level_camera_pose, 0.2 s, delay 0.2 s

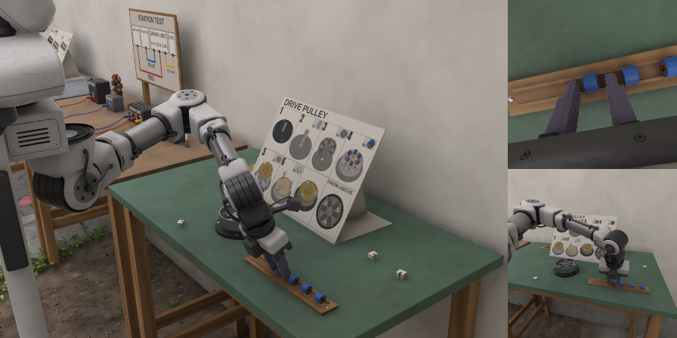R 32 646 1052, 30 93 23, 58 1 -82, 29. Base. Camera 676, -1 37 93, 100 4 0
R508661513530593523558501418029 B500500500

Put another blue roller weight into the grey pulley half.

R508661513530593523558501418012
